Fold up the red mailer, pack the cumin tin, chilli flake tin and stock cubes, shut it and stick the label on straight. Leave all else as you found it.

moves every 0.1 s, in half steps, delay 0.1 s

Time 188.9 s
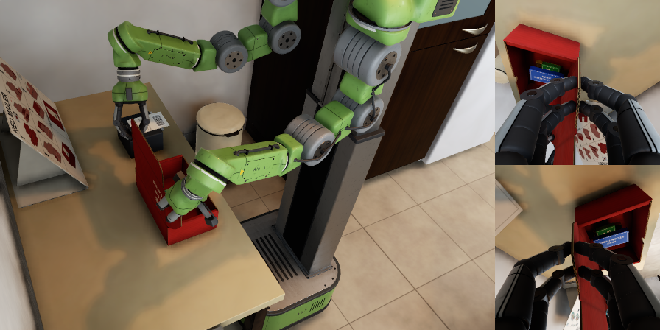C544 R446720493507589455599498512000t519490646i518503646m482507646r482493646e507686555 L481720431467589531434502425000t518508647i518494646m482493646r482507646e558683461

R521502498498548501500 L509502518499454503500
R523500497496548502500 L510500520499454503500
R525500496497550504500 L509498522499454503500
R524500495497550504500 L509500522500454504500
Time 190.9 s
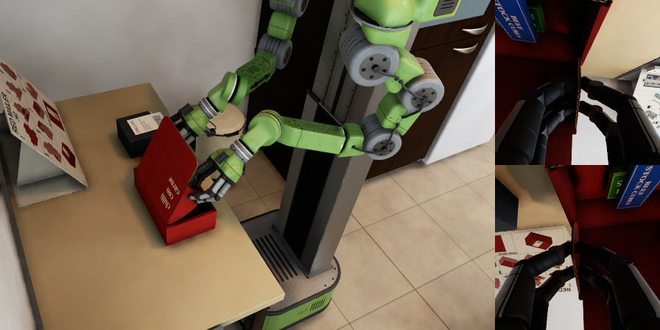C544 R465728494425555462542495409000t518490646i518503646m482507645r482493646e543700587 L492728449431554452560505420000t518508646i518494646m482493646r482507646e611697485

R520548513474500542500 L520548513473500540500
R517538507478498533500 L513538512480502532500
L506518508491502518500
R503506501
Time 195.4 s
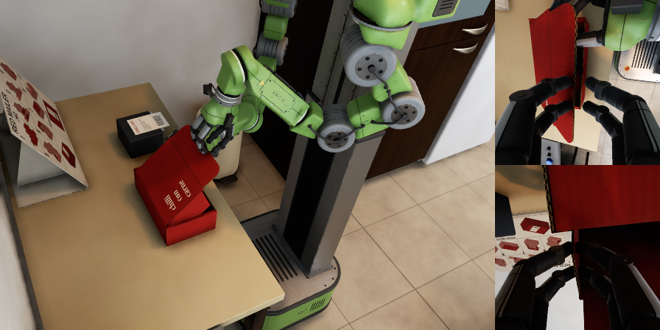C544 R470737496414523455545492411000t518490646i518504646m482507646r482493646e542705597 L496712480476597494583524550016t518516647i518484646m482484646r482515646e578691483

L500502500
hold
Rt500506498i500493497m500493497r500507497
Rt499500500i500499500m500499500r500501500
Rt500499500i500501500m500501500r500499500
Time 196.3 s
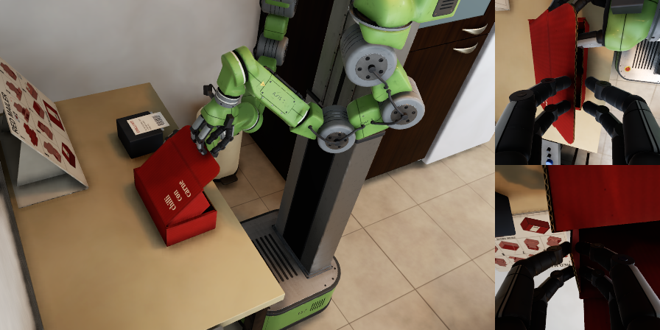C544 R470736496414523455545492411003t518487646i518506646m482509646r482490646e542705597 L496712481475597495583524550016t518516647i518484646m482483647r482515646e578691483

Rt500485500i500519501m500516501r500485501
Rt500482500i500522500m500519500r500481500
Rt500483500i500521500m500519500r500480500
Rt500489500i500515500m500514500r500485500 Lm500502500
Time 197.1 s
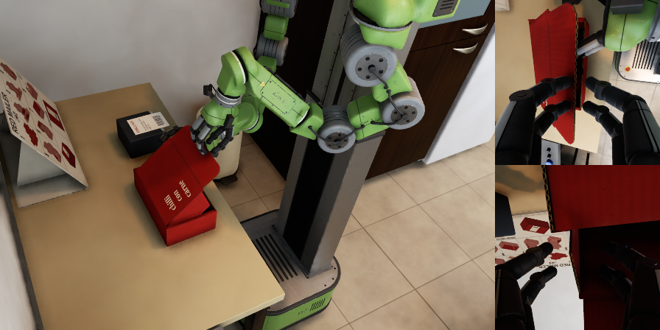C544 R470736496414523455545492411060t518462646i518537646m482538646r482462647e542705597 L496713480475597495583524550016t518516647i518484646m482484647r482515646e578691483

hold
R510496506501498502500
R526492516
R538490523504498503500
R541490524504496503500
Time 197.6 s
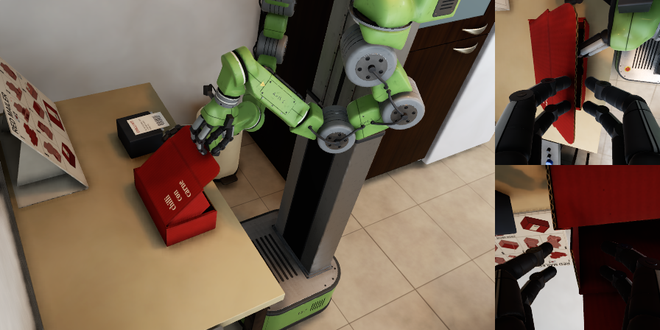C544 R472736498414523454545493411060t518462646i518537646m482538646r482462647e542704600 L496713480475597495583524550016t518516647i518484646m482484647r482515646e578691483

R516492541502502499500
R471494568503510492500
R433496580506526481500
R416494573508546467500
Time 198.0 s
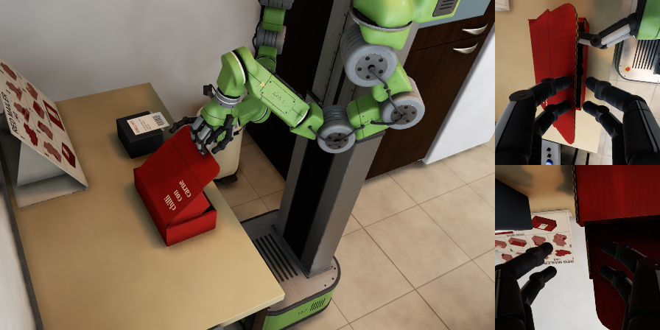C544 R474734507414526456544494410060t518462646i518537646m482538646r482462647e543700608 L496713480475597495583524550016t518516647i518484646m482484647r482515646e578691483

R415492540519540457500
R420488497532510453500
R423486467539486449500
R422484452541474444500
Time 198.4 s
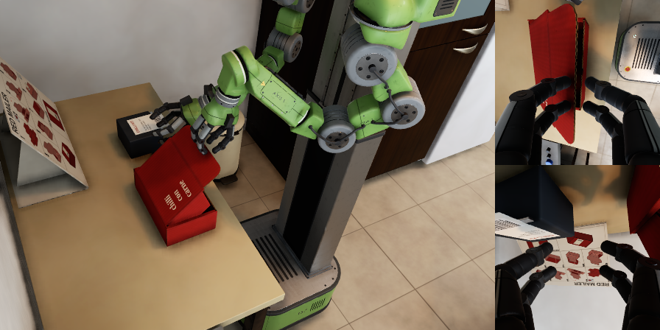C544 R456734517418554481522499402060t518462646i518537646m482538646r482462647e551699593 L497712481475597495583524550016t518516647i518484646m482484647r482515646e578691483

R424484442538468437500 L503502501
R438486428523468430500 L506510504502500499500
R453490419508474427500 L513518507503500496500
R468496413496480428500 L515520508503500496500
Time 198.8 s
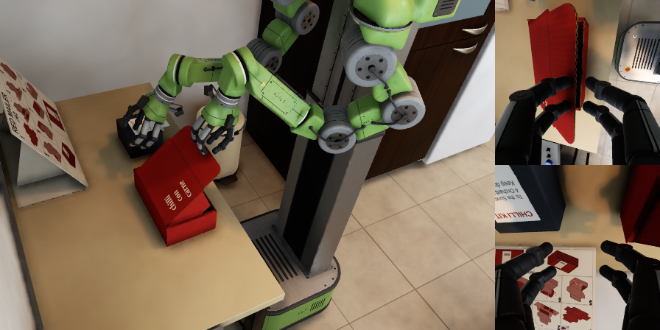C544 R441733505453587485544508411060t518462646i518537646m482538646r482462647e528694563 L497713481475597495583524550016t518516647i518484646m482484647r482515646e579692483

R478500415488484430500 L515520508
R487504419486488436500 L514518506502500499500
R493508423488492444500 L513518507
R498514425488492450500 L513516507501500497500
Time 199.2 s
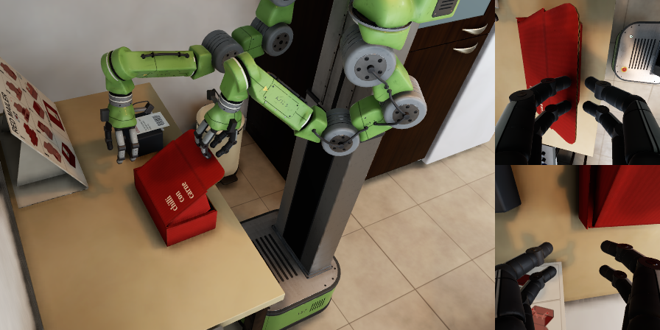C544 R437733487503597477552479417060t518462646i518537646m482538646r482462647e498679544 L499717482477597496584522550016t518516647i518484646m482484647r482515646e582693483

R516528420489494461500 L513518507
R539548416493498477500 L513522507
R558570424496500488500 L513518507
R567584438
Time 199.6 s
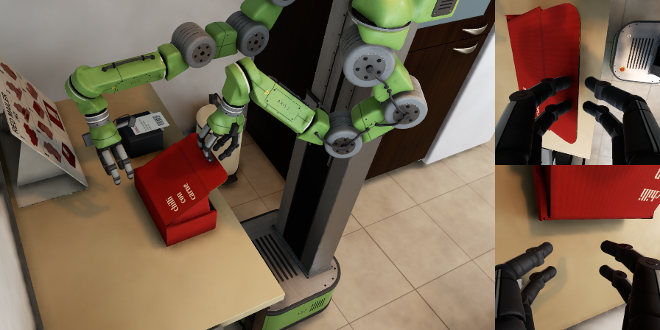C544 R439738470532590472547459422060t518462646i518537646m482538646r482462647e482670532 L501722484478597496584521550016t518516647i518484646m482485646r482515646e585695483

R560570463
R544536494
R526512507
hold
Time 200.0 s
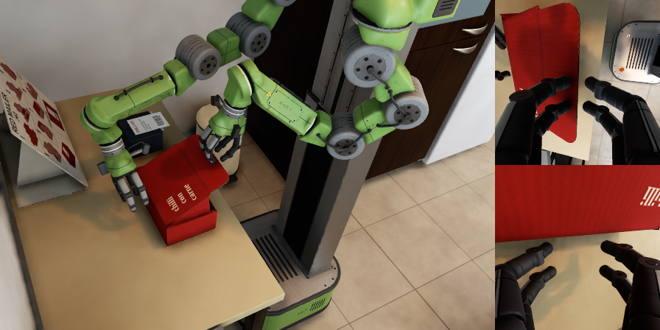C544 R450750461534590471547458422060t518462646i518537646m482538646r482462647e487676528 L502723484478597497584521550016t518516647i518484646m482484647r482515646e585696483

hold
hold
hold
hold
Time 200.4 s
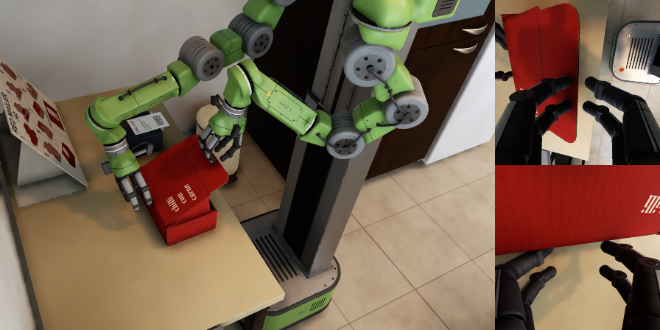C544 R452751462533590471546457422060t518462646i518537646m482538646r482462647e488677529 L502723484478597496584521550016t518516647i518484646m482484647r482515646e585696483

R504498503 L503500501
L503502501
hold
Lm500500499
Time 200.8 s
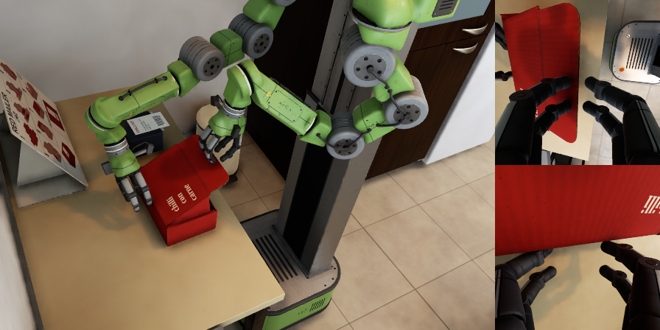C544 R452751462533590471546457422060t518462646i518537646m482538646r482462647e488677529 L502723484478597496584521550016t518516647i518484646m482485646r482515646e585696483

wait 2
Lm500491500
Lm500488502
Lm500486503
Lm500485502
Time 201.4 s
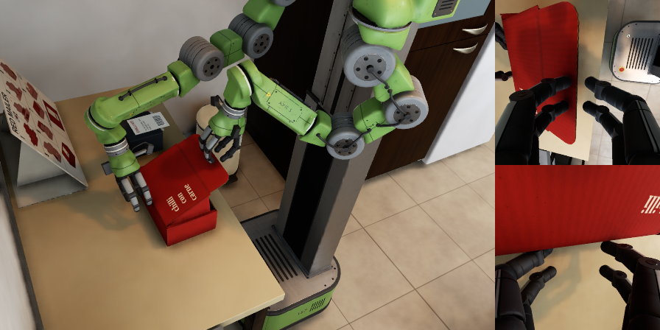C544 R452751462533590471546458422060t518462646i518537646m482538646r482462647e488677529 L502723484478597496584521550016t518516647i518484646m482478646r482515646e586696483

Lm500485501
Lm500485501
Lm500485500
Lm500485499
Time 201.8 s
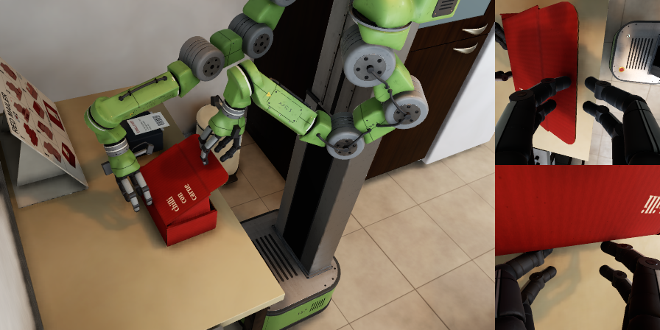C544 R452751462533590471546458422060t518462646i518537646m482538646r482462647e488677529 L502723484478597497584521550016t518516647i518484646m482460649r482515646e586696483

Lm500487499
Lm500491499
Lm500494500
Lm500495500
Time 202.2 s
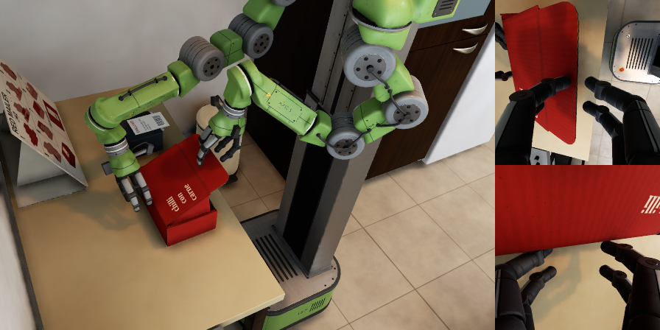C544 R452751462533590471546458422060t518462646i518537646m482538646r482462647e488677529 L502723484478597497584521550016t518516647i518484646m482444648r482515646e586696483

Re496488497 L502502504m500496500
L507518505m500496500
R504498503 L513536507499500503500m500496500
L515548508m500496500
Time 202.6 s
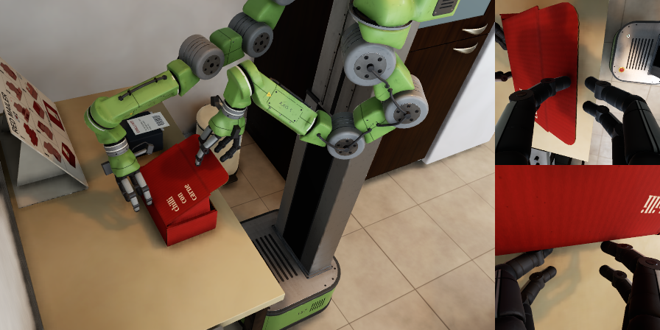C544 R452751462533590471546457422060t518462646i518537646m482538646r482462647e488676529 L503724484478597497584521550016t518516647i518484646m482439648r482515646e586696483

L515548508497500504500m500496500
Rt500500501i500501500 L513546509497500504500m500496500
L513546509496500506500m500495500
L510548506493500513500m500495499
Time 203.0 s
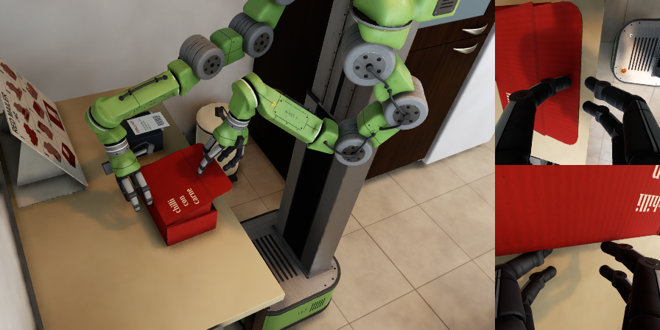C544 R452751462533590471546458422060t518462646i518538646m482538646r482462647e488676529 L505734486475597495583524550016t518516647i518484646m482434648r482515646e593700482

Rt501501500 L509550504487500522500m500495499
L505548502483500529500
L503544501482500531500
L500536500482500531500
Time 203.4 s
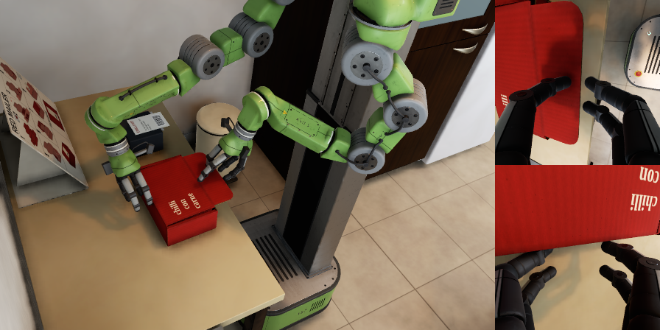C544 R452751462533590471546458422060t519462647i518538646m482538646r482462647e488676529 L506745486462592487579539547016t518516647i518484646m482427647r482515646e604704478

L497530499480500532500
L494528496480500532500
L490528494480500532500
Rt500500499 L484526490482500531500
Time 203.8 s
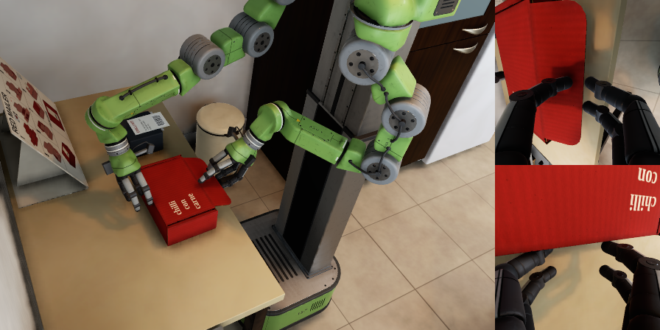C544 R452751462533590471546458422060t519462647i518538646m482538646r482462647e488676529 L505750486442578475567563540014t518516647i518486645m482427647r482515646e612705470

Re500510500 L479518488483500529500e502502490
L476496487488500521500
L476472487495500512500i500494503
L474456488t500497499r500495499
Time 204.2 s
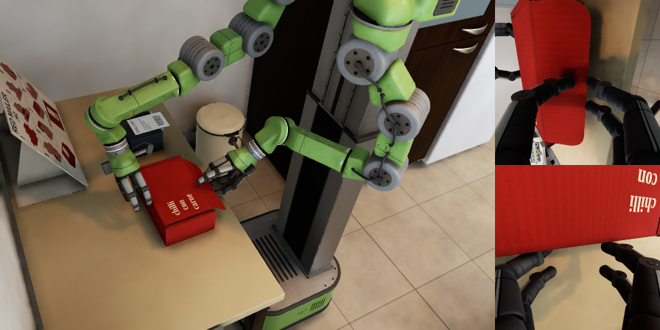C544 R452751461533590471546457422060t518462646i518538646m482538646r482462647e488677529 L501753483428562468553578532013t518519647i518489644m482427647r482519647e613705466

Ri500500501 L477452489i500491504
Rt500501501 L479452490501498497500
Ri500501501 L479454488504498494500
R504500503 L470460484507498487500
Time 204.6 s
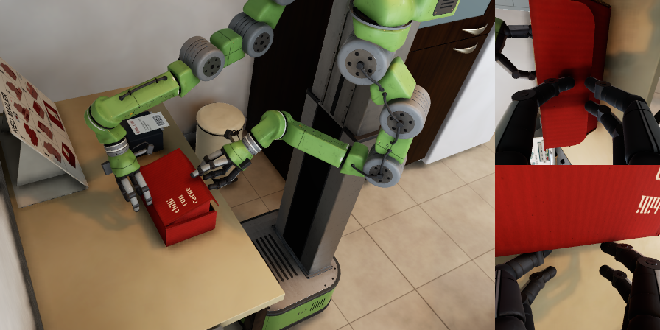C544 R452751462533590471546457422060t518461646i518537647m482538646r482462647e488677529 L497744481428561468553579531011t518516646i518489644m482427647r482518647e613705470

L466468481510498484500
Ri500501500 L476478487
L488490495502500495500
hold
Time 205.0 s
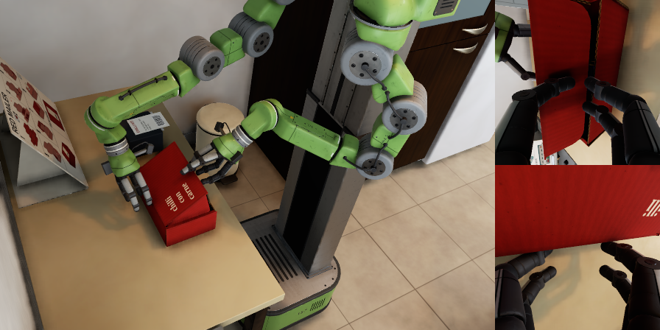C544 R452751462533590471546457422060t518462647i518538647m482538646r482462647e488677529 L492738478433568471559573535010t518516646i518489644m482427647r482515646e608705476

Ri500501499
Rt501501499 L497498499502498499500
L496496497506498490500
L494496496513498480500
